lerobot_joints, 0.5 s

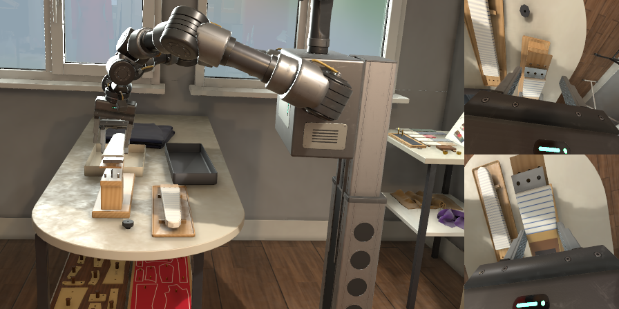R joints 101 14 -115 66 -52 34 -122, 645 -78 170, -3 42 -91, 100 8 0, 60. L joints 113 3 -119 72 -62 24 77, 635 52 232, 14 -10 -99, 99 8 13, 77. Torso joints 736. Base. Camera 383 1603 614, -6 -97 -25, -100 5 6
{"right_j1.pos": 100.8, "right_j2.pos": 13.6, "right_j3.pos": -114.6, "right_j4.pos": 65.8, "right_j5.pos": -51.6, "right_j6.pos": 33.8, "right_j7.pos": -121.8, "right_grip.pos": 54, "left_j1.pos": 112.9, "left_j2.pos": 2.5, "left_j3.pos": -118.7, "left_j4.pos": 72.0, "left_j5.pos": -61.8, "left_j6.pos": 24.4, "left_j7.pos": 77.3, "left_grip.pos": 70, "t1.pos": 735.6, "forward.pos": 0.0, "left.pos": 0.0, "turn_left.pos": 0.0}

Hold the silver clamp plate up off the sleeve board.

{"right_j1.pos": 100.7, "right_j2.pos": 13.7, "right_j3.pos": -114.6, "right_j4.pos": 65.9, "right_j5.pos": -51.6, "right_j6.pos": 33.7, "right_j7.pos": -121.7, "right_grip.pos": 44, "left_j1.pos": 109.3, "left_j2.pos": -5.6, "left_j3.pos": -123.1, "left_j4.pos": 58.3, "left_j5.pos": -63.0, "left_j6.pos": 35.8, "left_j7.pos": 72.8, "left_grip.pos": 70, "t1.pos": 736.8, "forward.pos": -0.2, "left.pos": 0.0, "turn_left.pos": 0.0}
